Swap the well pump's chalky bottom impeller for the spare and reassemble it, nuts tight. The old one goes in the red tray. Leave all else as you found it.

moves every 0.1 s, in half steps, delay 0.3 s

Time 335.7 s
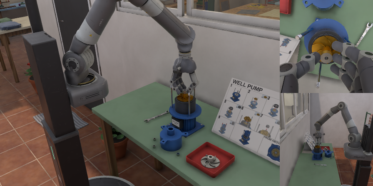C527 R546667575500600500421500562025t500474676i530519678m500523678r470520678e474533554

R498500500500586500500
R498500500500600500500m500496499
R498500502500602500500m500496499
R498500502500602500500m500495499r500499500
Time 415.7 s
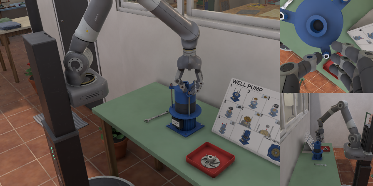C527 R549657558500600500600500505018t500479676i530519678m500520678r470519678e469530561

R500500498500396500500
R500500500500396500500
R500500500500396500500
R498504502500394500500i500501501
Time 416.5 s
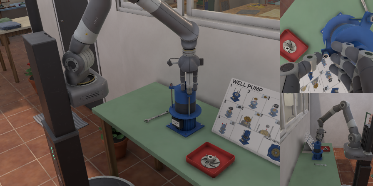C527 R549658558500600500491500600018t500479676i530520678m500520678r470519678e469531550

hold
Rr500502501
hold
Rt500504500i500495500m500495500r500498501
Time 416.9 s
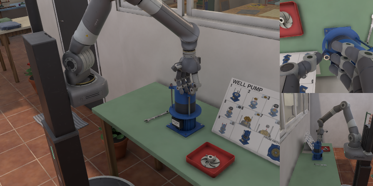C527 R549659557500600500447500585018t500479676i530520678m500520678r470517677e470532547

R500500502500502500500t500505500i500494500m500494500r500497501
R500500502500504500500r500496500
R500500500500512500500t500501500i500499500m500499500r500499500
R500500500500526500500t500503499i500499499m500499499r500499499
R500500500500558500500t500506497i500498498m500497498r500498499
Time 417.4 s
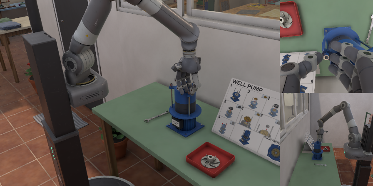C527 R549659558500600500448500585011t500481676i530516679m500516679r470516678e470532547

R500500500500588500500t500507497i500497498m500496498
R500500500500602500500r500498499
R498498500500606500500t500507498i500498500m500495499r500498500
R498498502500606500500t500506498r500498499
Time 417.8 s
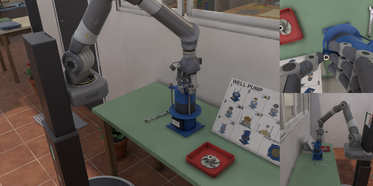C527 R549659558500600500479500598010t500483676i530513677m500516678r470514677e470531550

R500500502500604500500
R500500502500604500500t500506498m500493498e500498516
R500500502500606500500r500499500
R500500502500606500500m500494498
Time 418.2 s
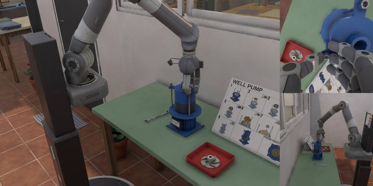C527 R549659557500600500564500577009t500484675i530510677m500516679r470511677e470530556

R500500502500604500500i500499500
R500500502500604500500
R500500500500606500500
R500500500500606500500
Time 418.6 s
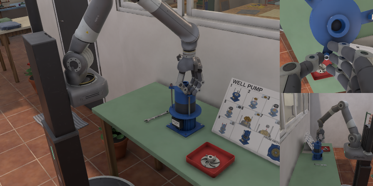C527 R549659558500600500599500517009t500483675i530511677m500516679r470510677e470530560

R500500500500604498500
R500500500500604498500
R502498500500606500500
R502500500500606500500
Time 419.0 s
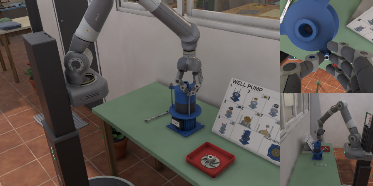C527 R549659558500600500580500441009t500484675i530510677m500516679r470510677e470530566

R500500500500604500500
R500498500500604500500m500493498
R500500500500606500500t500506498
R500500500500604500500e501504524
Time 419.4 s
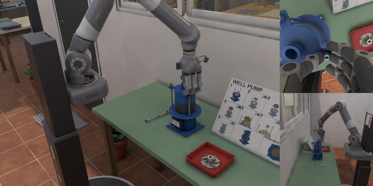C527 R549659558500600500503500400009t500484675i530510677m500516679r470510677e471531572

R500500500500604500500m500492497
R500500498500606500500
R500500500500606500500
R498500500500606500500
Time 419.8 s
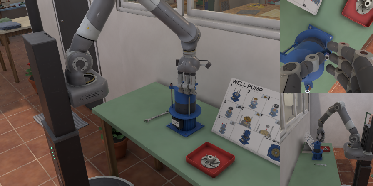C527 R549659558500600500437500422009t500484676i530510677m500516679r470510677e471532578

R498500500500596500500
R500500500500560500500
hold
hold
